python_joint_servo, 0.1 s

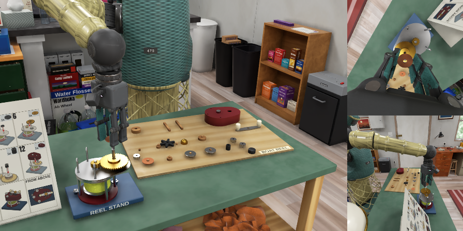R joints 115 16 52 67 -55 -75 80, 929 -80 191, 0 0 -100, -67 -74 0, 35. Torso joints 551. Camera 1755 49 631, -91 3 -42, 3 100 2
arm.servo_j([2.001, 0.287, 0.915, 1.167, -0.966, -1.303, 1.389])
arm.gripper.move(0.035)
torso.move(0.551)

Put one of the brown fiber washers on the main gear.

arm.servo_j([2.000, 0.285, 0.915, 1.167, -0.966, -1.302, 1.390])
arm.gripper.move(0.030)
